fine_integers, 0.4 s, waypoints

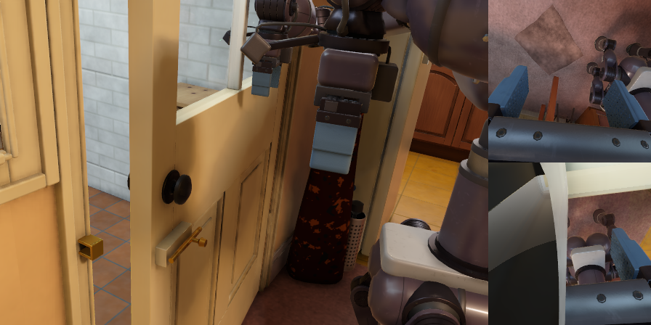R 564 35 934, 0 0 -100, 0 -100 0, 94. L 385 506 979, 0 0 -100, 0 -100 0, 94. Camera 380 960 1126, 21 -90 -38, -96 -26 9
56351,3523,93373,31401,-8,-7,9400,38550,50555,97891,31415,-1,0,9400

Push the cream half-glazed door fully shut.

56351,3523,93373,31401,-8,-7,9400,38942,49891,97286,31412,-4,433,5400
